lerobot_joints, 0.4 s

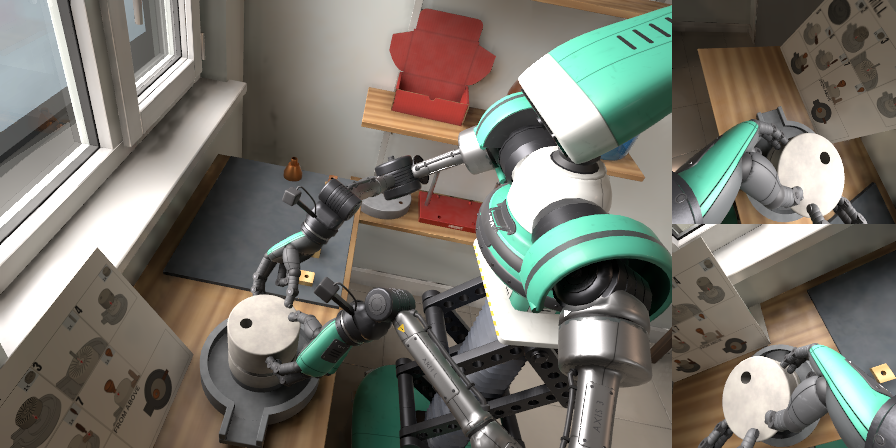R joints 51 14 -56 102 33 -82 122, 500 112 169, 6 78 -62, 71 -47 -53, 66, tips 15 7 125, 24 87 125, 6 87 125, -10 40 66, -21 39 59. L joints 33 69 -42 135 38 -75 159, 468 202 168, 57 -59 -58, -25 -79 56, 66, tips 15 -7 124, 24 -87 125, 6 -87 125, -10 -40 66, -21 -39 59. Torso joints 289. Base. Camera 454 682 849, -6 -76 -64, -99 -5 14
{"right_j1.pos": 51.1, "right_j2.pos": 14.3, "right_j3.pos": -55.6, "right_j4.pos": 101.8, "right_j5.pos": 32.6, "right_j6.pos": -81.9, "right_j7.pos": 122.0, "right_grip.pos": 68, "right_thumb_x.pos": 15.2, "right_thumb_y.pos": 6.7, "right_thumb_z.pos": 124.6, "right_index_x.pos": 23.7, "right_index_y.pos": 87.1, "right_index_z.pos": 125.3, "right_middle_x.pos": 6.4, "right_middle_y.pos": 87.4, "right_middle_z.pos": 125.2, "right_ring_x.pos": -10.1, "right_ring_y.pos": 39.9, "right_ring_z.pos": 66.0, "right_little_x.pos": -21.4, "right_little_y.pos": 38.5, "right_little_z.pos": 59.4, "left_j1.pos": 33.2, "left_j2.pos": 69.0, "left_j3.pos": -41.5, "left_j4.pos": 134.7, "left_j5.pos": 37.9, "left_j6.pos": -74.9, "left_j7.pos": 159.1, "left_grip.pos": 68, "left_thumb_x.pos": 15.4, "left_thumb_y.pos": -6.5, "left_thumb_z.pos": 124.3, "left_index_x.pos": 23.9, "left_index_y.pos": -86.8, "left_index_z.pos": 125.5, "left_middle_x.pos": 6.4, "left_middle_y.pos": -87.4, "left_middle_z.pos": 125.3, "left_ring_x.pos": -10.1, "left_ring_y.pos": -40.1, "left_ring_z.pos": 65.7, "left_little_x.pos": -21.0, "left_little_y.pos": -39.0, "left_little_z.pos": 59.1, "t1.pos": 288.9, "forward.pos": 0.0, "left.pos": 0.0, "turn_left.pos": 0.0}

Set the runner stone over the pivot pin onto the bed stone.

{"right_j1.pos": 48.8, "right_j2.pos": 15.5, "right_j3.pos": -56.3, "right_j4.pos": 102.9, "right_j5.pos": 34.0, "right_j6.pos": -75.5, "right_j7.pos": 121.0, "right_grip.pos": 53, "right_thumb_x.pos": 15.1, "right_thumb_y.pos": 7.1, "right_thumb_z.pos": 124.5, "right_index_x.pos": 22.7, "right_index_y.pos": 62.6, "right_index_z.pos": 123.0, "right_middle_x.pos": 7.4, "right_middle_y.pos": 63.4, "right_middle_z.pos": 120.2, "right_ring_x.pos": -10.1, "right_ring_y.pos": 39.9, "right_ring_z.pos": 66.2, "right_little_x.pos": -20.5, "right_little_y.pos": 38.8, "right_little_z.pos": 58.9, "left_j1.pos": 32.5, "left_j2.pos": 66.8, "left_j3.pos": -43.2, "left_j4.pos": 134.8, "left_j5.pos": 33.9, "left_j6.pos": -72.9, "left_j7.pos": 158.3, "left_grip.pos": 52, "left_thumb_x.pos": 15.3, "left_thumb_y.pos": -6.4, "left_thumb_z.pos": 124.3, "left_index_x.pos": 22.8, "left_index_y.pos": -64.0, "left_index_z.pos": 122.5, "left_middle_x.pos": 6.9, "left_middle_y.pos": -61.8, "left_middle_z.pos": 119.4, "left_ring_x.pos": -10.2, "left_ring_y.pos": -40.3, "left_ring_z.pos": 66.3, "left_little_x.pos": -21.1, "left_little_y.pos": -39.2, "left_little_z.pos": 59.9, "t1.pos": 289.1, "forward.pos": -0.1, "left.pos": 0.0, "turn_left.pos": 0.0}
